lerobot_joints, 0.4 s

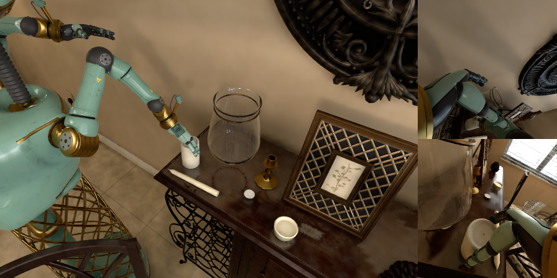R joints 137 -17 -20 119 -32 -15 141, 382 -308 105, 35 2 -94, -27 -96 -12, 81, tips 13 -8 104, 18 87 105, 3 88 105. L joints 144 49 90 129 84 40 -15, 322 -25 459, 9 -100 -3, -94 -9 32, 81, tips 13 10 103, 18 -89 104, 3 -89 105. Torso joints 791. Camera -139 -765 828, 57 41 -71, 59 -81 1
{"right_j1.pos": 137.5, "right_j2.pos": -16.7, "right_j3.pos": -20.1, "right_j4.pos": 119.0, "right_j5.pos": -31.7, "right_j6.pos": -15.1, "right_j7.pos": 141.0, "right_grip.pos": 100, "right_thumb_x.pos": 12.8, "right_thumb_y.pos": -8.5, "right_thumb_z.pos": 103.9, "right_index_x.pos": 17.7, "right_index_y.pos": 86.6, "right_index_z.pos": 105.0, "right_middle_x.pos": 3.4, "right_middle_y.pos": 87.6, "right_middle_z.pos": 105.2, "left_j1.pos": 143.6, "left_j2.pos": 49.1, "left_j3.pos": 90.0, "left_j4.pos": 128.6, "left_j5.pos": 83.5, "left_j6.pos": 40.1, "left_j7.pos": -15.4, "left_grip.pos": 100, "left_thumb_x.pos": 12.7, "left_thumb_y.pos": 10.3, "left_thumb_z.pos": 103.3, "left_index_x.pos": 17.8, "left_index_y.pos": -89.0, "left_index_z.pos": 104.3, "left_middle_x.pos": 3.4, "left_middle_y.pos": -89.5, "left_middle_z.pos": 105.3, "t1.pos": 791.4}

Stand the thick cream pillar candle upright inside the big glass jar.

{"right_j1.pos": 137.5, "right_j2.pos": -16.7, "right_j3.pos": -20.1, "right_j4.pos": 119.1, "right_j5.pos": -31.7, "right_j6.pos": -15.1, "right_j7.pos": 141.0, "right_grip.pos": 84, "right_thumb_x.pos": 12.8, "right_thumb_y.pos": -0.6, "right_thumb_z.pos": 104.2, "right_index_x.pos": 17.7, "right_index_y.pos": 78.7, "right_index_z.pos": 105.4, "right_middle_x.pos": 3.5, "right_middle_y.pos": 79.5, "right_middle_z.pos": 105.2, "left_j1.pos": 143.6, "left_j2.pos": 49.1, "left_j3.pos": 90.0, "left_j4.pos": 128.6, "left_j5.pos": 83.5, "left_j6.pos": 40.1, "left_j7.pos": -15.4, "left_grip.pos": 100, "left_thumb_x.pos": 12.7, "left_thumb_y.pos": 10.3, "left_thumb_z.pos": 103.3, "left_index_x.pos": 17.8, "left_index_y.pos": -89.0, "left_index_z.pos": 104.3, "left_middle_x.pos": 3.4, "left_middle_y.pos": -89.5, "left_middle_z.pos": 105.3, "t1.pos": 791.4}
